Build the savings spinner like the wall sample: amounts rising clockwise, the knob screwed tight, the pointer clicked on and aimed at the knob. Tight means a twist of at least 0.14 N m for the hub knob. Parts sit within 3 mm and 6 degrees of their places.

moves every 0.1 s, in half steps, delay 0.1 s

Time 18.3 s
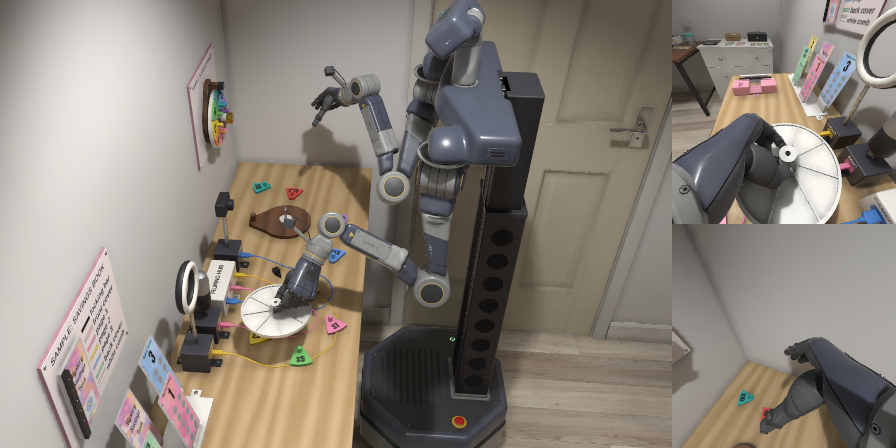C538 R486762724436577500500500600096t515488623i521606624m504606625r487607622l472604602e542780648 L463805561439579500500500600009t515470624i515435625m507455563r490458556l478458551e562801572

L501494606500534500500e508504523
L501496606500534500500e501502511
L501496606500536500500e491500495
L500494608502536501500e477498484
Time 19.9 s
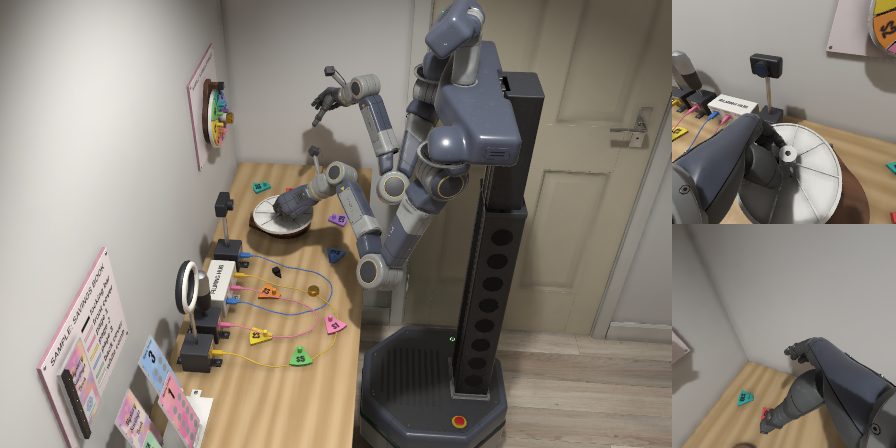C538 R486762724436577500500500600096t515488623i521606624m504606625r487607622l472604602e542780648 L463801657472579554588499548009t515470624i515435625m507455563r490458556l478458551e527792575

L498506601502534501500e451472535
L496532576501532502500e477484517
L498554545501528502500
L500552516502520501500
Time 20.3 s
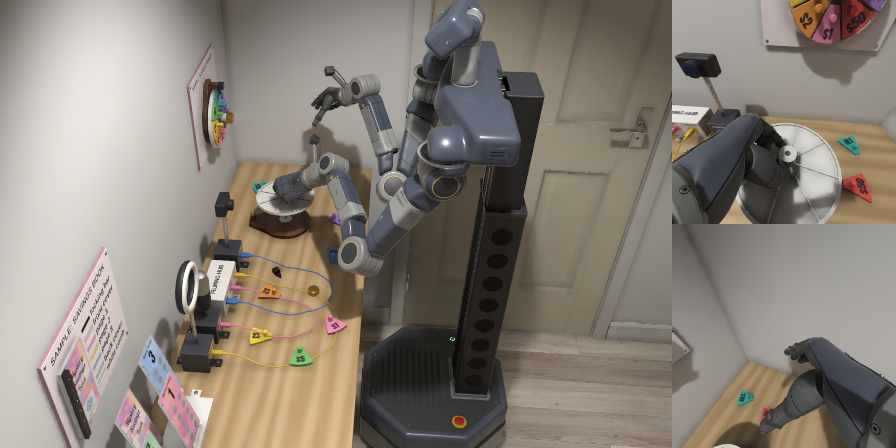C538 R486762724436577500500500600096t515488623i521606624m504606625r487607622l472604602e542780648 L463804678486579559597499524009t515470624i515435625m507455563r490457556l478458551e517786581

L500534500
L501518496500502500500
hold
hold
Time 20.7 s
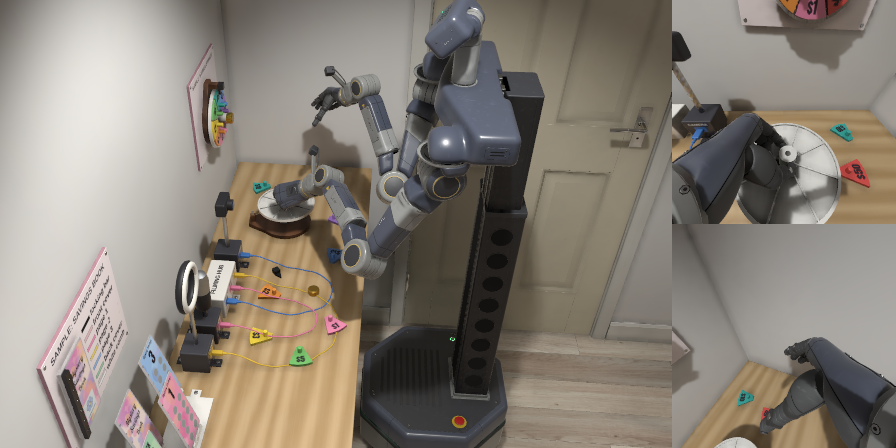C538 R486762724436577500500500600096t515488623i521606624m504606625r487607622l472604602e542780648 L463812681492579561599499515009t515469624i515435625m507455563r490457556l478458551e519788580

hold
hold
hold
hold
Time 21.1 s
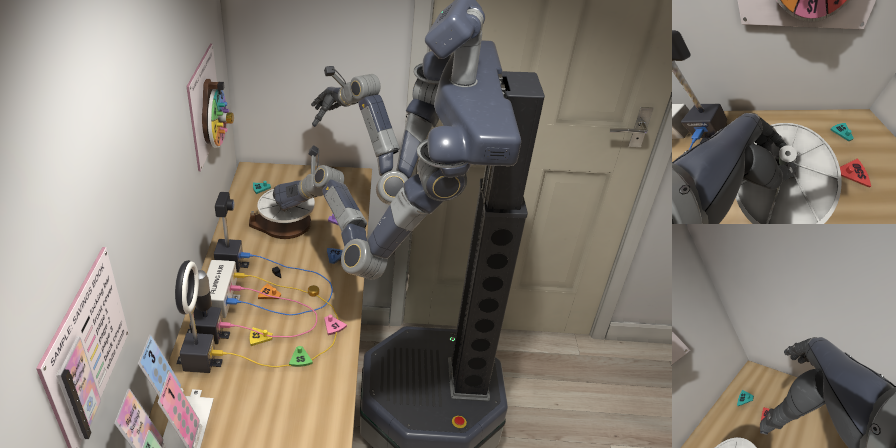C538 R486762724436577500500500600096t515488623i521606624m504606625r487607622l472604602e542780648 L463813681492579561599499515009t515469624i515435625m507455563r490457556l478458551e519788580

hold
hold
L502498499
hold
hold
L502498499
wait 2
L500500500499490504500
L500504500498482506500
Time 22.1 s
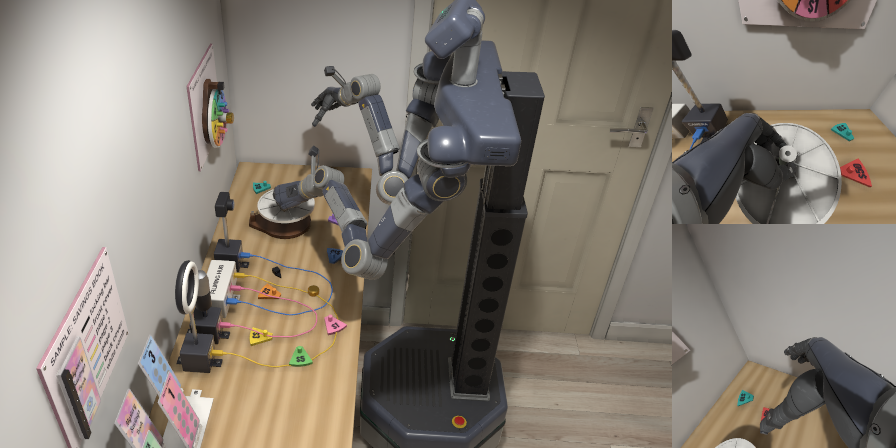C538 R486762724436577500500500600096t515488623i521606624m504606625r487607622l472604602e542780648 L463813680492579561599499515009t515469624i515435625m507455563r490457556l478458551e519788580

L500506500499486504500
L501506498
L501508498
L502508499
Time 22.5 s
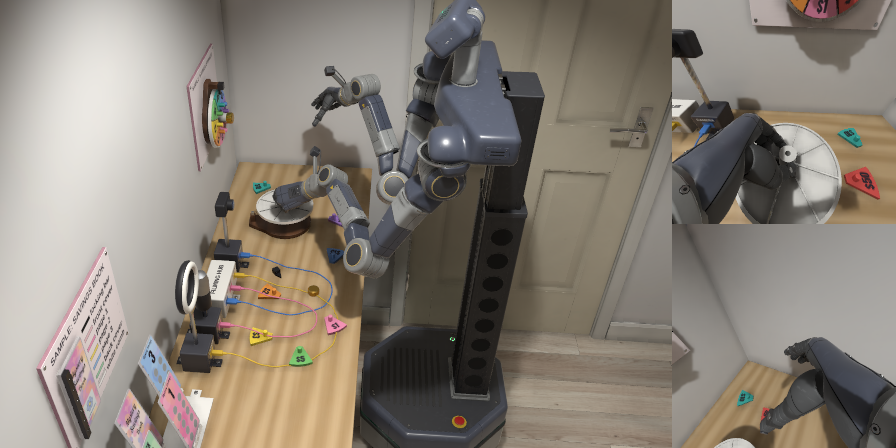C538 R486762724436577500500500600096t515488623i521606624m504606625r487607622l472604602e542780648 L462814680484579559597502524009t515469624i515435625m507455563r490457556l478458551e520789583

hold
hold
hold
hold
hold
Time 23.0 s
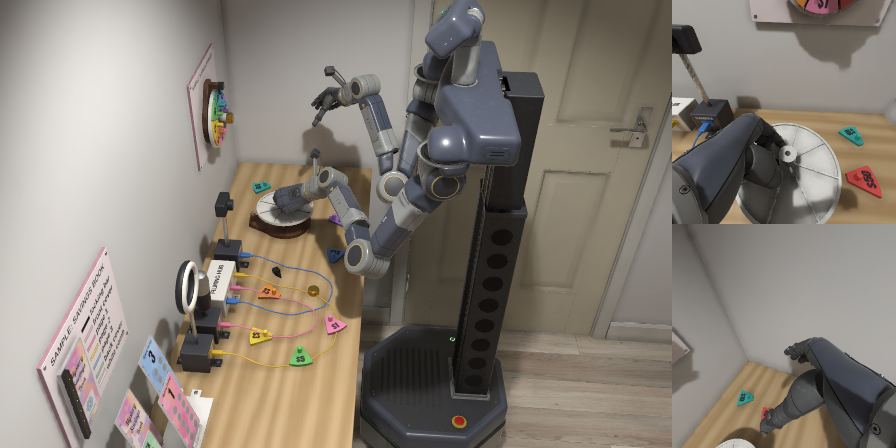C538 R486762724436577500500500600096t515488623i521606624m504606625r487607622l472604602e542780648 L462815680484579559597502524009t515469624i515435625m507455563r490457556l478458551e521789583

L502506501
L502516501
L502524499e502502499
L502530499e503502497
L502530499
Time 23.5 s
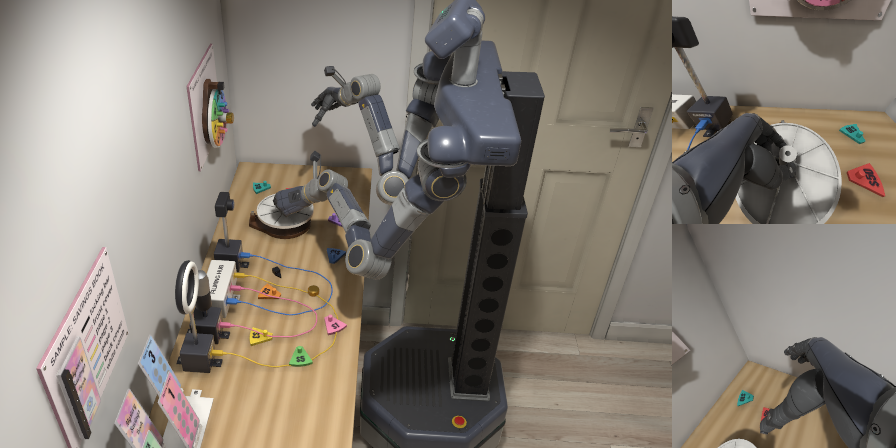C538 R486762724436577500500500600096t515488623i521606624m504606625r487607622l472604602e542780648 L462819680484579559597502524009t515469624i515435625m507455563r490457556l478458551e522790583

L502528499
L502518501
L502510499
hold
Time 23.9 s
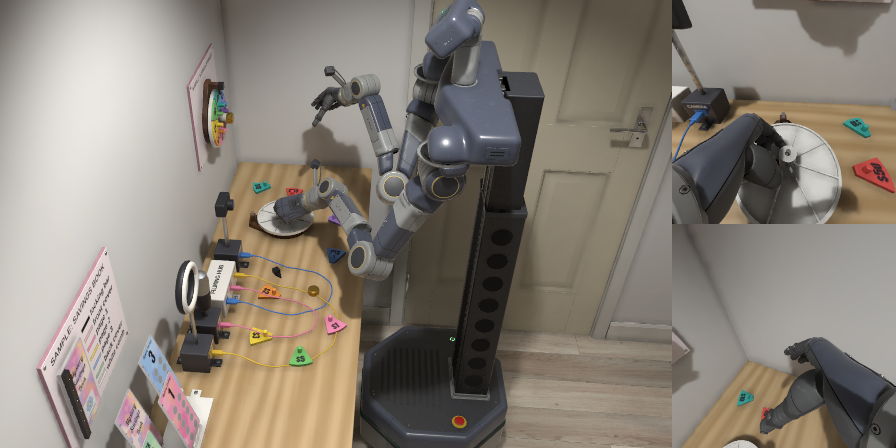C538 R486762724436577500500500600096t515488623i521606624m504606625r487607622l472604602e542780648 L462825680484579559597502524009t515469624i515435625m507455563r490457556l478458551e523791583

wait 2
L500500500t502483495i503518494
L502500501500498500500t500499500i500501500
Lt500501500i500499500
L502498501t500502500i500498500
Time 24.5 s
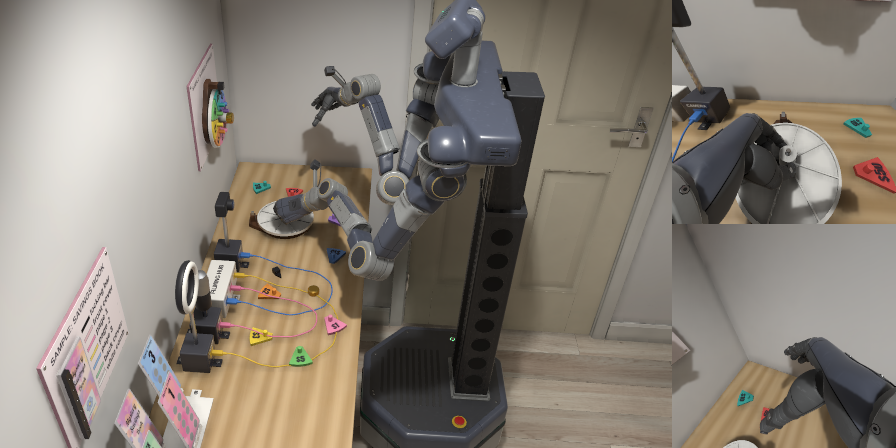C538 R486762724436577500500500600096t515488623i521606624m504606625r487607622l472604602e542780648 L462825680484579559597502524011t515470624i515434625m507455563r490457556l478458551e523791583

L502488501t500503500i500497500
L502474499t500508500i500493500m500501503r500501502l500501501
L502462499m500500506r500500504l501502505
L500460500i500498500m500500506r500501503l500501504
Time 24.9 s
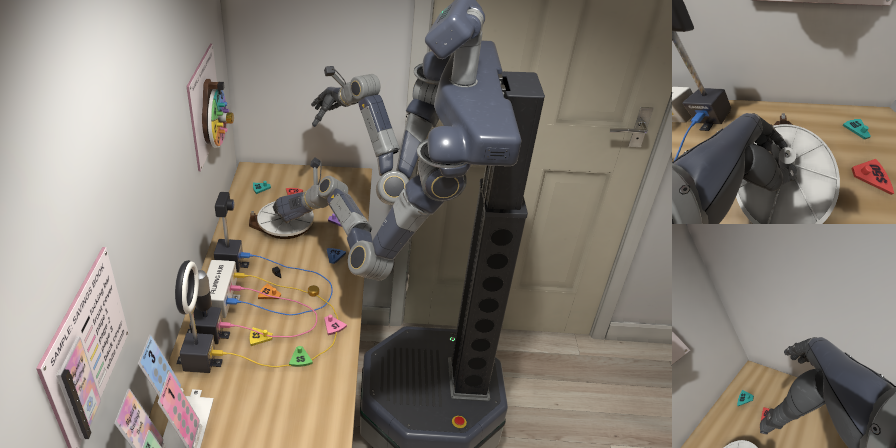C538 R485762724436577500500500600096t515488623i521606624m504606625r487607622l472604602e542780648 L462823680484579559597502525017t515475624i515429626m507456563r490457556l478458551e523791583

L502474501m500500506r500502506l501502504e486490498
Lm500501505r500502505l500501504
Lm500501504r500501505l501501504
Lm500500502r500500502
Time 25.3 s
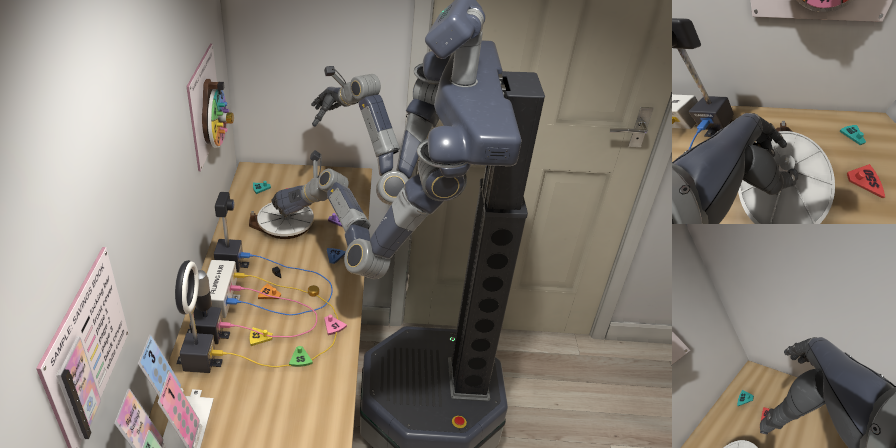C538 R486762724436577500500500600096t515488623i521606624m504606625r487607622l472604602e542780648 L462818680484579559597502525023t515480624i515427626m507456571r490460563l478461556e521789583

Lm500500501r500500502
Lt500499500l500500501
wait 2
L502486501t500495500i500507500
L502472499498504499500
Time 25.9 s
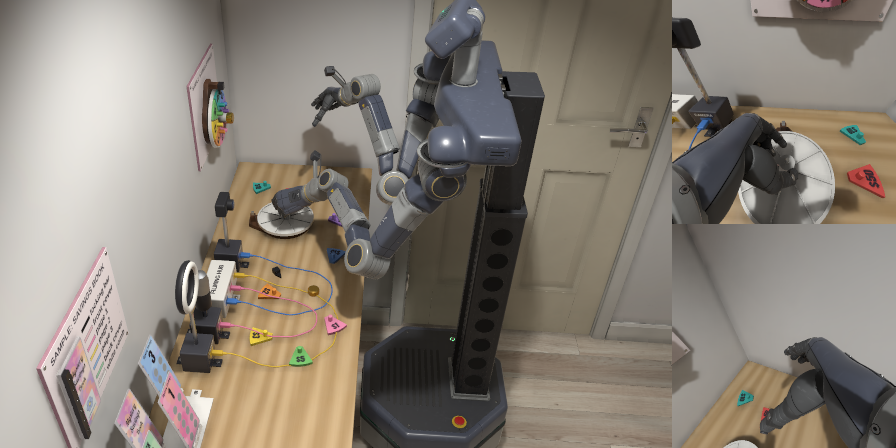C538 R486762724436577500500500600096t515488623i521606624m504606625r487607622l472604602e542780648 L462818680484579559597502525022t515479624i515427626m507457574r490460566l478461559e521789583

L503454488492520500500t500495500i500506500
L505446474486536498500t500499500i500503499
L512456454482546499500t501494499i501508498r500500499l501500499e473468437
L519476437480552499500t500498500i500501500r500501500l501500500e484466421
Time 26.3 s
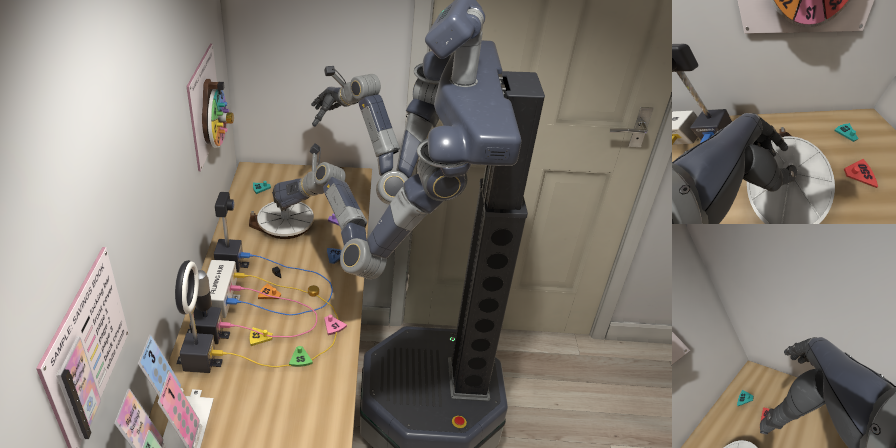C538 R486762724436577500499500600096t515488623i521606624m504606625r487607622l472604602e542780648 L463809678492582556599502511013t515474624i515434626m507457574r490460566l478461560e517786579

L523492428479554501500t500497499i500503499r500500499e494464415
L523500428481554503500t500501501i500497501r500500501e497460418
L525504430480554505500m499500501
L525504430480554507500
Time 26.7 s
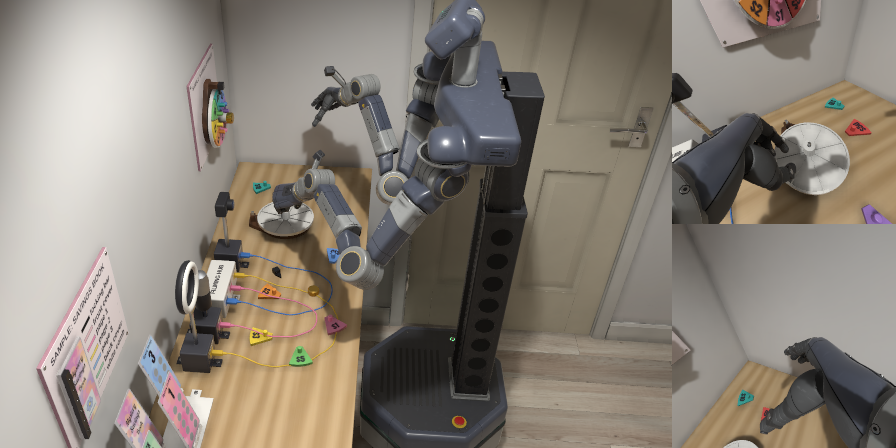C538 R486762724436577500499500600096t515488623i521606624m504606625r487607622l472604602e542780648 L468807663511590542596502472009t515471624i515438625m507457574r490460566l479461559e515779561

L525504430481554509500
L525504430482554512500
L527504431482554514500
L529504431484554514500e514456448
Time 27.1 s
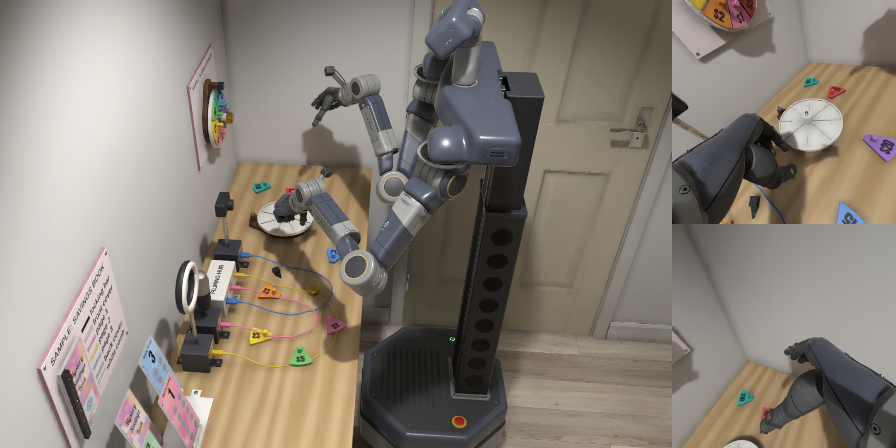C538 R486762724436577500499500600096t515488623i521606624m504606625r487607622l472604602e541780648 L472808648517595525580502440011t515472625i516435626m506457574r490460567l479461559e517770547

L529504429486554515500
L529504429487554517500
L529504429491556518500
L529504429492556521500
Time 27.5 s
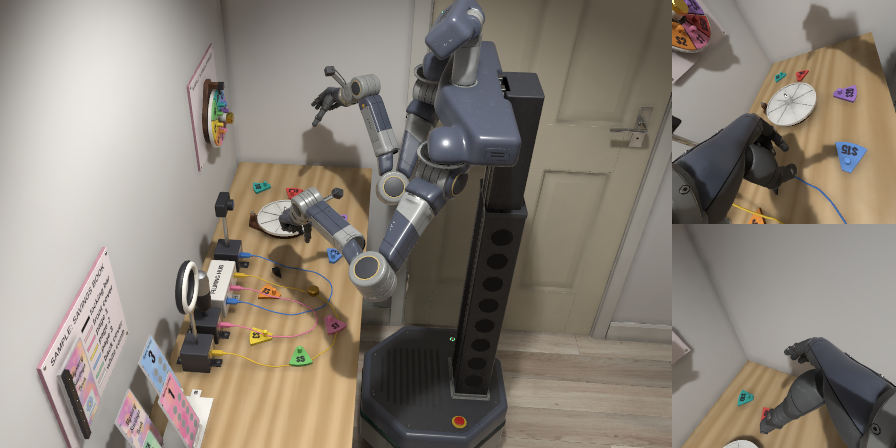C538 R486762724436577500499500600096t515488623i521606624m504606625r487607622l472604602e541780648 L478809630511599507546501411011t515472625i516435626m506457574r490460567l479461559e522762536

L529506429492554521500
L530506427494554521500
L530506427499554520500e551490470
L530506427501554521500
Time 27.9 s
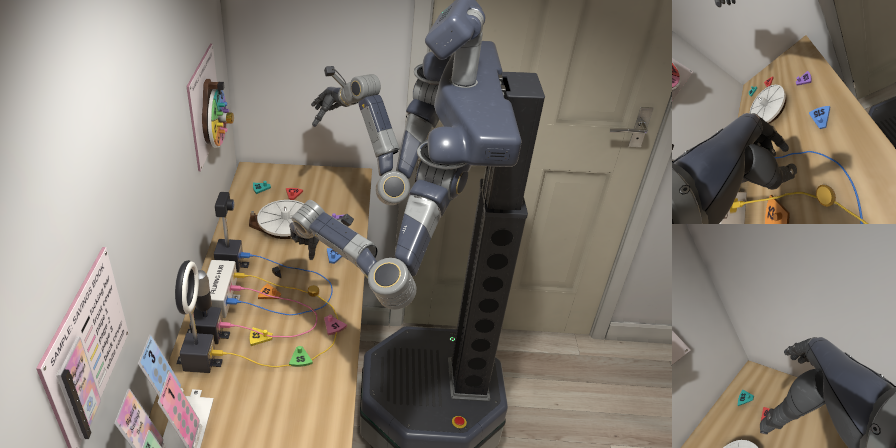C538 R486762724436577500499500600096t515488623i521606624m504606625r487607622l472604602e541780648 L484811614496600501507501400011t515472625i516435626m506457574r490460567l479461559e533760528

L528506425501554521500
L528506425503554519500
L528506425505554520500
L526506424507554519500
